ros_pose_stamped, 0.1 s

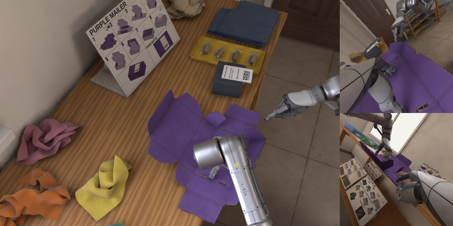R 545 -248 781, 35 21 -91, 79 46 41, 0, tips 27 85 102, 31 119 131, 5 44 70, -10 41 63. L 683 35 796, 2 -3 -100, 2 100 -3, 104, tips 9 11 132, 24 -112 135, 6 -113 135, -12 -113 132. Base. Camera 558 685 1832, 28 -58 -77, -90 -43 -1
right_pose: {position: {x: 0.5451, y: -0.2478, z: 0.7814}, orientation: {x: 0.486, y: 0.848, z: 0.183, w: 0.102}}
right_gripper: {position: 0.0000}
right_thumb: {thumb_x: 0.0272, thumb_y: 0.0853, thumb_z: 0.1020}
right_index: {index_x: 0.0313, index_y: 0.1190, index_z: 0.1311}
right_middle: {middle_x: 0.0053, middle_y: 0.0438, middle_z: 0.0703}
right_ring: {ring_x: -0.0103, ring_y: 0.0409, ring_z: 0.0630}
left_pose: {position: {x: 0.6825, y: 0.0349, z: 0.7960}, orientation: {x: 0.011, y: 1.000, z: -0.017, w: 0.008}}
left_gripper: {position: 0.1037}
left_thumb: {thumb_x: 0.0087, thumb_y: 0.0108, thumb_z: 0.1323}
left_index: {index_x: 0.0245, index_y: -0.1124, index_z: 0.1348}
left_middle: {middle_x: 0.0064, middle_y: -0.1128, middle_z: 0.1354}
left_ring: {ring_x: -0.0118, ring_y: -0.1134, ring_z: 0.1315}
base: {forward: 0.0000, left: 0.0000, turn_left: 0.000}

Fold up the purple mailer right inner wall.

right_pose: {position: {x: 0.5362, y: -0.2481, z: 0.7547}, orientation: {x: 0.529, y: 0.820, z: 0.184, w: 0.115}}
right_thumb: {thumb_x: 0.0273, thumb_y: 0.0854, thumb_z: 0.1027}
right_index: {index_x: 0.0305, index_y: 0.1182, index_z: 0.1312}
right_middle: {middle_x: 0.0054, middle_y: 0.0436, middle_z: 0.0697}
right_ring: {ring_x: -0.0102, ring_y: 0.0405, ring_z: 0.0631}
left_pose: {position: {x: 0.6815, y: 0.0351, z: 0.7812}, orientation: {x: 0.013, y: 1.000, z: -0.008, w: -0.001}}
left_gripper: {position: 0.0923}
left_thumb: {thumb_x: 0.0098, thumb_y: 0.0055, thumb_z: 0.1338}
left_index: {index_x: 0.0244, index_y: -0.1125, index_z: 0.1351}
left_middle: {middle_x: 0.0065, middle_y: -0.1140, middle_z: 0.1361}
left_ring: {ring_x: -0.0118, ring_y: -0.1135, ring_z: 0.1315}
base: {forward: -0.0001, left: 0.0000, turn_left: 0.000}
